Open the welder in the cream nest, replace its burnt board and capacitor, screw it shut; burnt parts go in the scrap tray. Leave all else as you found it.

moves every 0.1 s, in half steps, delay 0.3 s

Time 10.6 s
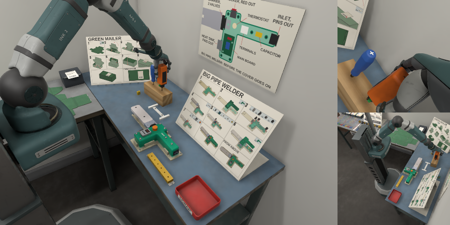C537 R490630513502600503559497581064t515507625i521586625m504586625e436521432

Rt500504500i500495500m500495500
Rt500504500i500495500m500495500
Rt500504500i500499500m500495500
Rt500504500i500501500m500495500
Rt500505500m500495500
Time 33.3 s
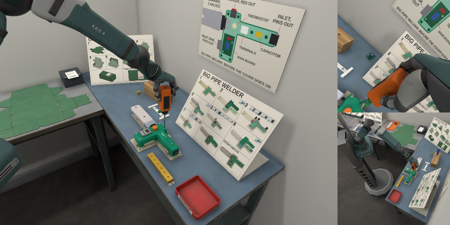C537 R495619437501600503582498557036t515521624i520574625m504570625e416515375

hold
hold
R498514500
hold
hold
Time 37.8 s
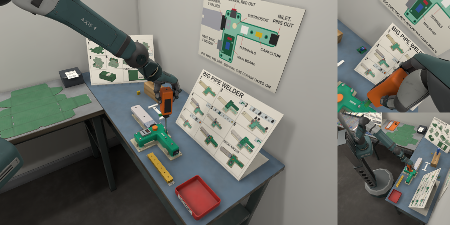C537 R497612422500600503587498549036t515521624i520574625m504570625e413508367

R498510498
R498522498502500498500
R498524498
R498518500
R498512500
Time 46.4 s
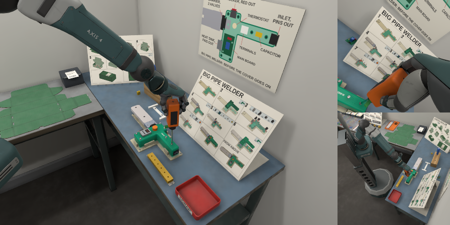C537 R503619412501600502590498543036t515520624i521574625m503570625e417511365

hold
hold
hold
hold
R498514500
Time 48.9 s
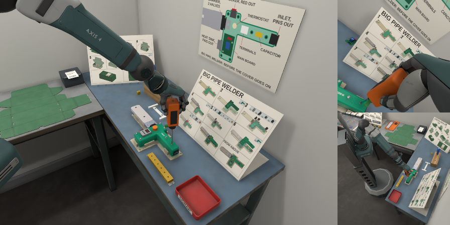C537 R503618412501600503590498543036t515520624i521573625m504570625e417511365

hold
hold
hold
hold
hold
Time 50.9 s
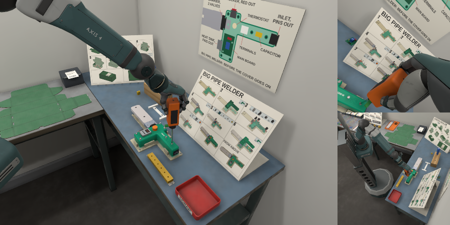C537 R503617412501600502590498543036t514520624i521573625m504570625e417510364

hold
hold
R481486506500498500500
R459474510500494500500
R427476517500490500500
R406488524500486500500
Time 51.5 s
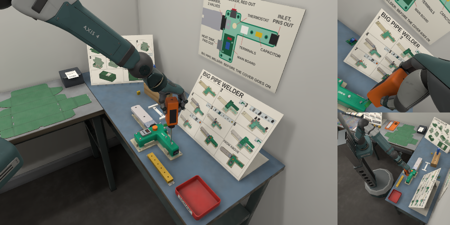C537 R502616412501600502590498543036t514520624i521573625m504570625e415509364

R396498527498484502500
R398500528498484502500
R412500525500486502500
R432498519500490502500
R463498512t505535488m501486495
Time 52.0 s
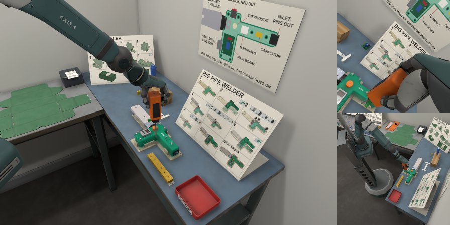C537 R483612416501600502586498551036t514520624i521573625m504570625e404502362

R487498507
hold
hold
R498510500500498500500
R496522500
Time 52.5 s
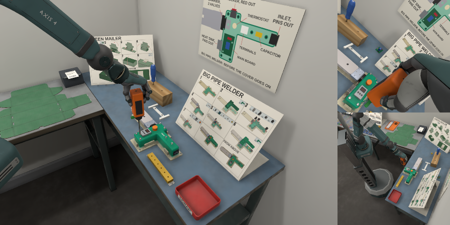C537 R469612420500600502582499558036t515520624i521573625m504570625e397499361

R498524500
R500518500
R500514500
R500512500
R500506500
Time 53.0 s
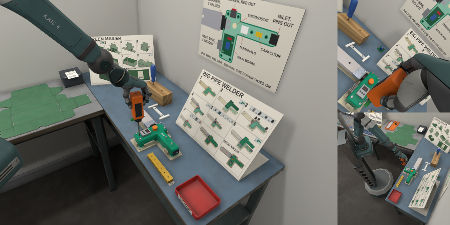C537 R469616420500600502581499558036t515520624i521573625m504570625e399500363

hold
R498502498500500500500
hold
hold
R500506500
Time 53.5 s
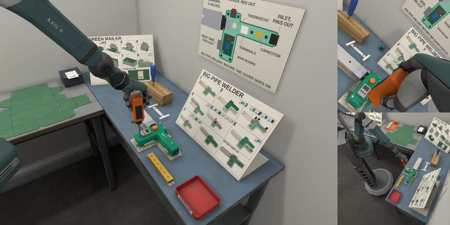C537 R469619420500600502581499558036t515520624i521573625m504570625e400501364

R498510500
R498514498500500500500
R498516498
hold
R498514500
hold
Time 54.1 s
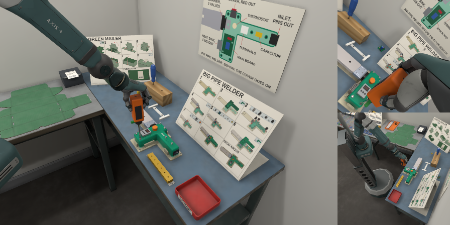C537 R469619420501600502581498558036t516520624i521573625m504570625e401501364

hold
hold
hold
R498514500
hold
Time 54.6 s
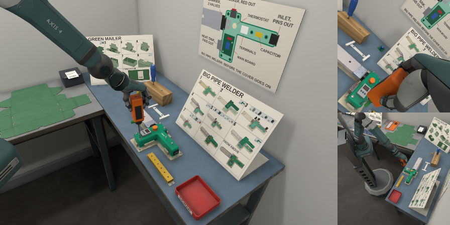C537 R469619420501600502581498558036t516520624i521573625m504570625e401501364

R498514500
hold
hold
R498514500
hold
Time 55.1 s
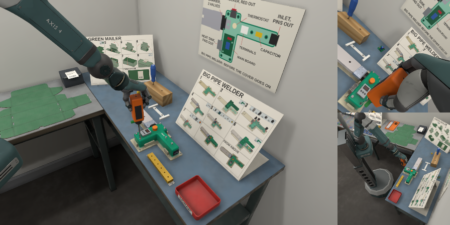C537 R469619420501600502581498558036t516520624i521573625m504570625e400501364

hold
R498514500t502535489
hold
hold
hold
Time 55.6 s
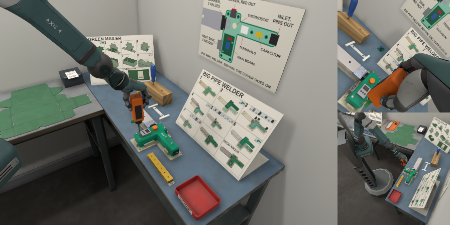C537 R469618420501600502581498558036t516520624i521573625m504570625e400501364

R500514500
hold
hold
R498514498
hold
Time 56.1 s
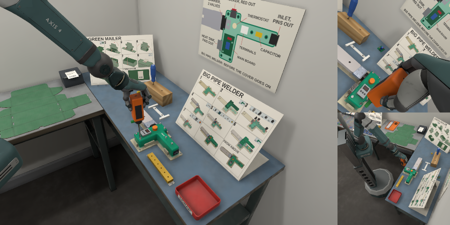C537 R469618420501600502581498558036t515520624i521573625m504570625e400501364

R498514500
hold
hold
hold
hold
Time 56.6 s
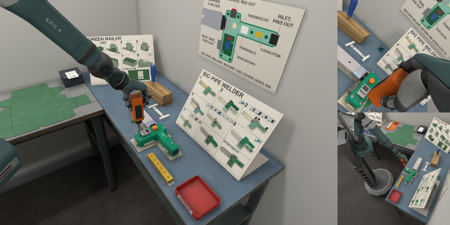C537 R469618420501600502581498558036t515520624i521573625m504570625e400501364

hold
hold
hold
hold
hold
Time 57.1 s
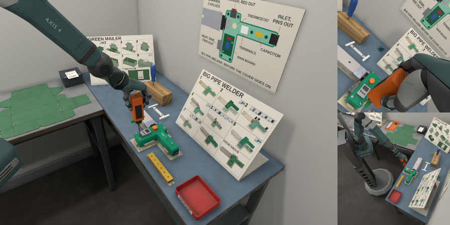C537 R469618420501600502581498558036t515520624i521573625m504570625e400501364

hold
hold
hold
hold
hold
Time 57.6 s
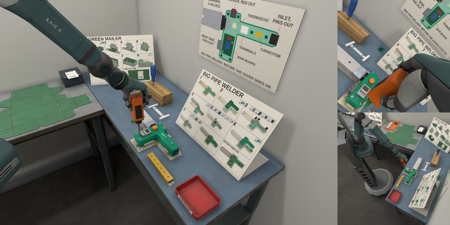C537 R469618420501600502581498558036t515520624i521573625m504570625e400501364

R498508500
R500500500
R500496502t504536488
R500490502
R496488498
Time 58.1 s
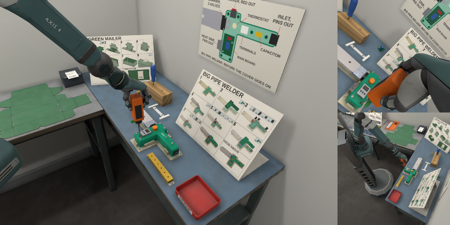C537 R469618420500600502581498558036t515520624i521573625m504570625e400501364

R493488495
hold
hold
R500498500
hold
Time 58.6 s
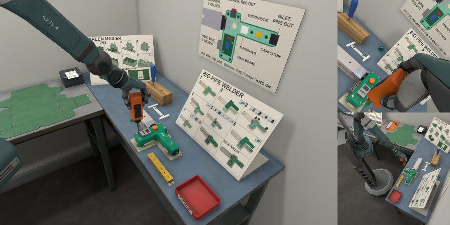C537 R468616419500600502581499558036t515520624i521573625m504570625e398500363

R498496502
R493484515500496500500
R487474529500494500500
R482478540500492502500
R480490542500490502500
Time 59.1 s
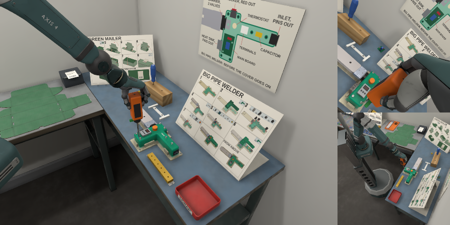C537 R468616420500600502581499558036t515520624i521573625m504570625e398499363

R487498529
hold
hold
hold
R498510500
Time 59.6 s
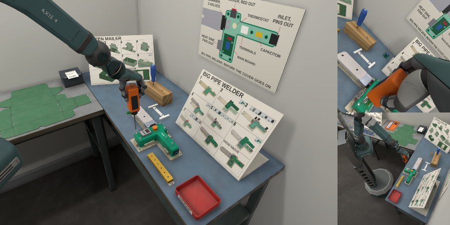C537 R464613428499600502577500563036t515520624i521573625m504570625e396499364

R500522498
R500524498
R500518498
R500514500
R500512498
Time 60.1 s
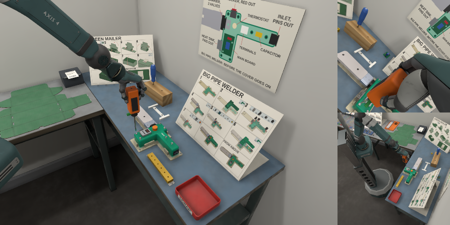C537 R464615428499600502577499563036t515520624i521573625m504570625e397500365

R500508498
hold
R498502500
hold
Rt505536488m500487496
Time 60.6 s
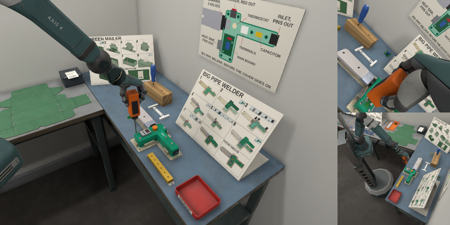C537 R464619428499600502577499563036t515520624i521573625m504570625e399501367

R500506498
R498510498
R498514498500500500500
R498516498
hold
R498514500
hold
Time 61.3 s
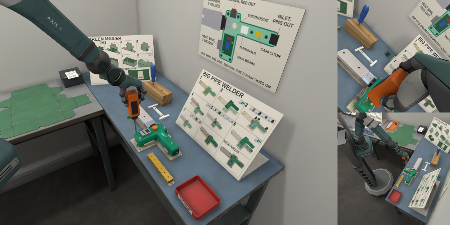C537 R464619428500600502577499563036t516520624i521573625m504569625e399501367

hold
hold
hold
hold
R498514500
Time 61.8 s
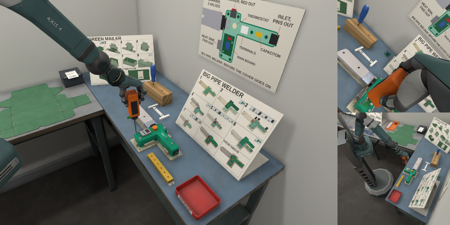C537 R464619428500600502577498563036t516520624i521573625m504569625e399501367

hold
R500514500
Rt502536488
R498514500
hold
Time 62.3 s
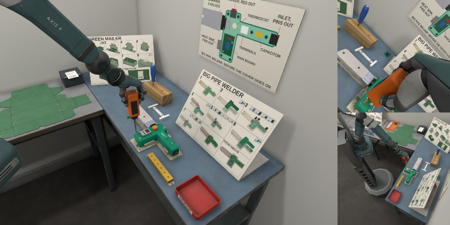C537 R464619428500600503577498563036t516520624i521573625m504569625e399501367

R498514500
hold
hold
R498514498
hold
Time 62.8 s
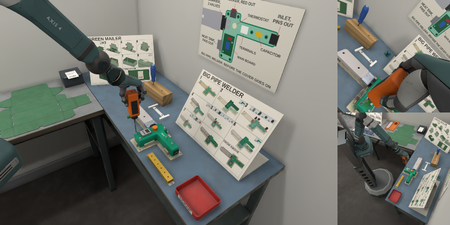C537 R464618428500600502577498563036t515520624i521573625m504569625e399501367

R498514500
hold
hold
hold
R498514500
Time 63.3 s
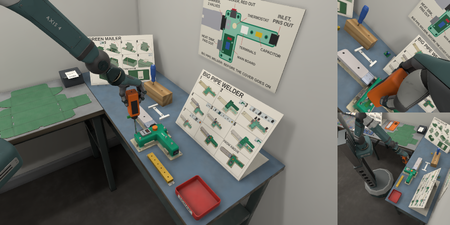C537 R464618428500600502577498563036t515520624i521573625m504569625e399501367

hold
hold
hold
hold
hold
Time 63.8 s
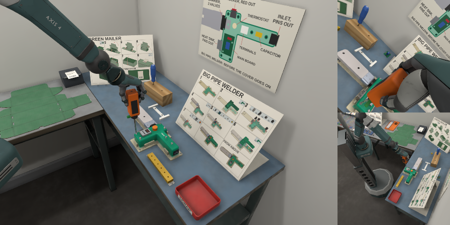C537 R464618428500600502577498563036t515520624i521573625m504569625e399501367

hold
hold
hold
hold
hold
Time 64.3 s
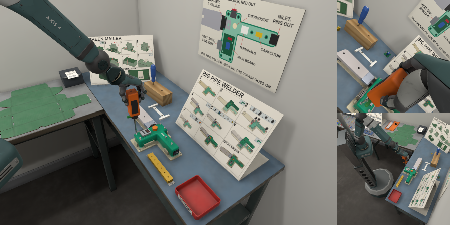C537 R464618428500600502577498563036t515520624i521573625m504569625e399501367

hold
hold
hold
hold
hold
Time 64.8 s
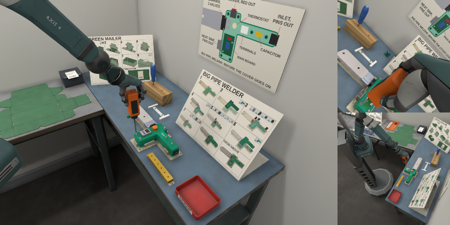C537 R464618428500600502577498563036t515520624i521573625m504569625e399501367

R500508500
R500500500
R502496502
R500490500
R496488498
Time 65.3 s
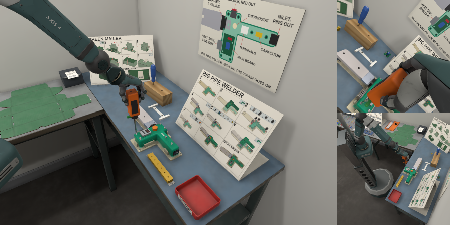C537 R464618428500600502577499563036t515520624i521573625m504569625e399501367

R493488495
hold
R498496498
hold
hold
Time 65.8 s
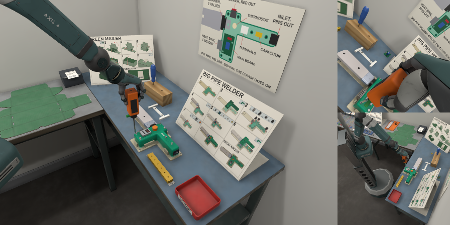C537 R463616427500600502577499563036t515520624i521573625m504570625e397500365

R500484500
R500470500
R500474500
hold
hold
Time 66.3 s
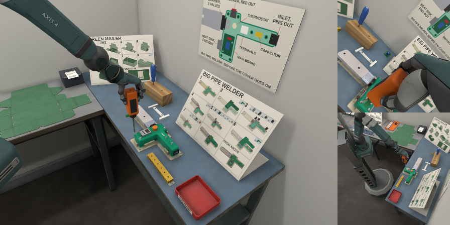C537 R463615427499600502577499563036t515520624i521573625m504570625e397499365

hold
B501500501
B507500511
B517500529
R498500504 B528501552
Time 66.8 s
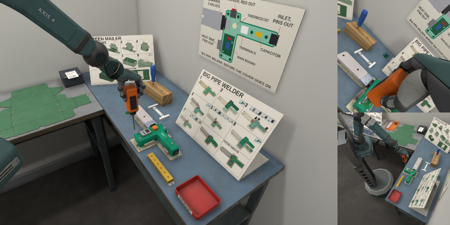C537 R463612427499600502577499563036t515520624i521573625m504570625e395499363

B535503569
B535503571
R498498500 B530503560
B520502542
R502496498
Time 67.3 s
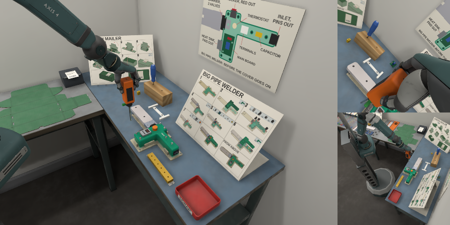C537 R454612446499600502571499570036t515520624i521573625m504570625e393498376

R501496494
R501496494
hold
hold
hold
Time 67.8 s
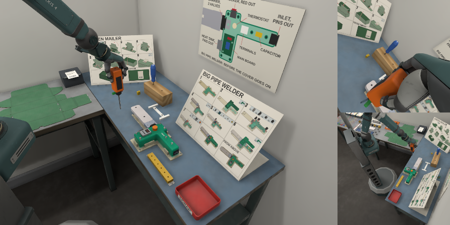C537 R441612464499600502562499578036t515520624i521573625m504570625e389499388

hold
hold
hold
hold
R522494520 B500500500
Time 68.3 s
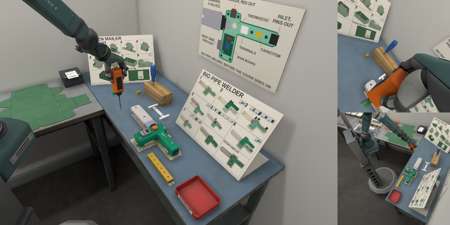C537 R442612464499600502562499578036t515520624i521573625m504570625e389499388

R547490544500502500500
R565490562
R573488571500502500500t503536488m501486495
R578484575
R580484574502502498500
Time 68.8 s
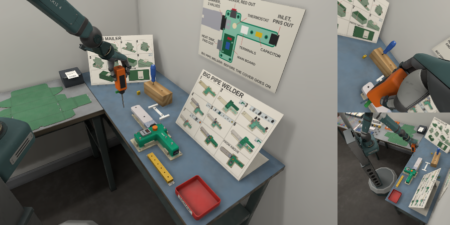C537 R446611468499600502563499578036t515520624i521573625m504570625e391500390

R580484574
R580486574502502498500
R578488575
R576490575
R572496573
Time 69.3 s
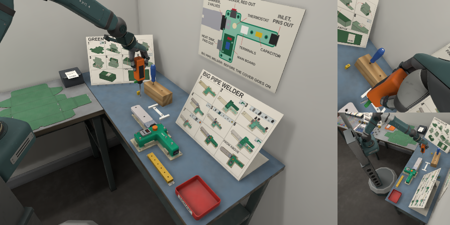C537 R466608488499600501564500577036t514520624i521573625m504570625e403512403

R563504568
R552508559
R539508548
R521504528
R507500509
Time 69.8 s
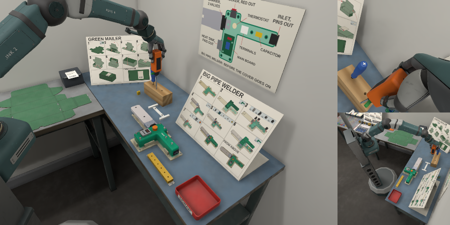C537 R486608509500600501565500576036t514520624i521573625m504570625e416539418

hold
hold
R500510500
R500520500500498498500
R500522500
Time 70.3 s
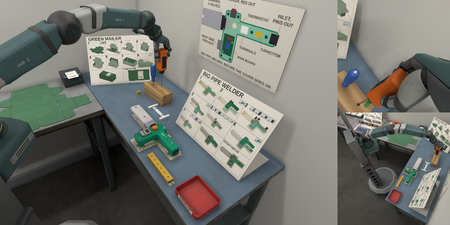C537 R490609514500600501565499576036t514520624i521573625m504570625e418547421

R500518500500500500500
R500518500
R500514500
R500508498
Rt505536488i499480495
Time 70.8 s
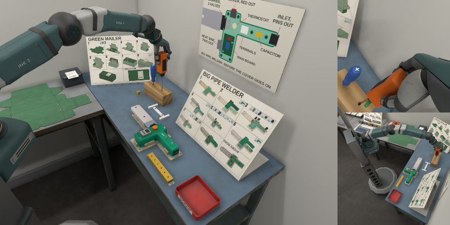C537 R491614514501600501564499577036t514520624i521573625m504570625e419548421

hold
hold
R498516500
R498534500
R500546500
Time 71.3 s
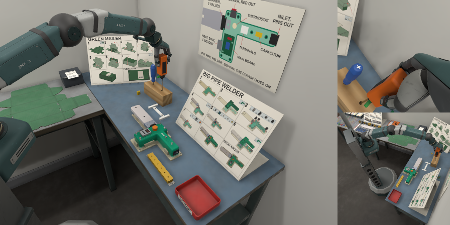C537 R491616514501600501564499577036t515520624i521573625m504570625e419549421

R500546500
R500542498
R500534498
R500518500
hold
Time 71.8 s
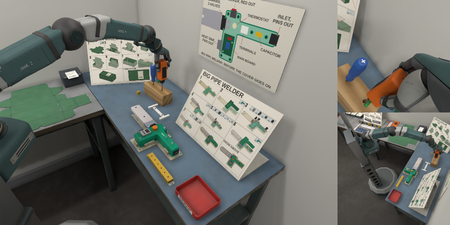C537 R491625514500600501564499577036t515520624i521573625m504570625e420553422

hold
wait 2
R500500500t502528492i499484496m501489496
Rt501510498i500495499m500496499
Rt500499500i500501500m500501500
Rt500497500i500503500m500503500
